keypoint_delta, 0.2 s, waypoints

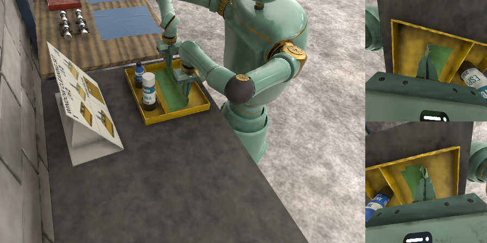R -16 790 1085, 1 100 0, 92 -1 38, 2. L 67 790 876, -1 100 0, -93 -1 -38, 3. Base. Camera 1686, 5 75 66, 100 -7 0

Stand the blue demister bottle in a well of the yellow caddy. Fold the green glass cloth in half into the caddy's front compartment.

R518523507505501502497501499 L518524507497501497505501501 B500500500
